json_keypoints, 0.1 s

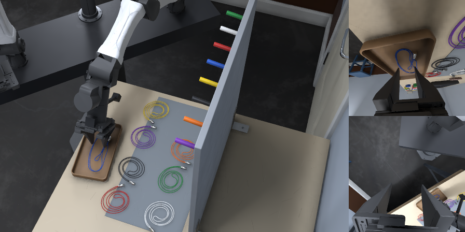R 270 -382 218, -5 1 -100, -6 100 1, 75. L 466 -163 29, 44 -39 -81, 68 73 2, 38. Camera 1230 -278 1262, -50 25 -83, 44 90 0
{"right": {"points": [275.6, -382.9, 337.5, 272.3, -429.7, 217.3, 267.1, -334.8, 218.0]}, "left": {"points": [413.0, -115.9, 125.8, 485.9, -141.9, 29.6, 446.3, -184.3, 28.6]}}

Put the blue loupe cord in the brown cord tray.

{"right": {"points": [275.6, -382.7, 337.5, 272.2, -429.6, 217.3, 266.8, -334.7, 218.1]}, "left": {"points": [412.6, -115.4, 127.3, 485.0, -140.8, 30.6, 445.4, -183.2, 29.5]}}
